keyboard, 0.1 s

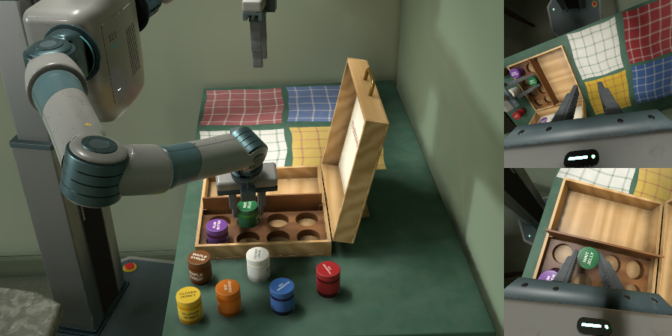R -58 894 1266, -4 89 46, 100 0 8, 48. L -15 642 1560, 0 100 -1, 19 1 98, 47. Base. Camera 1751, -3 52 85, 100 5 0

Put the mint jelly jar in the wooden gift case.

R> x6
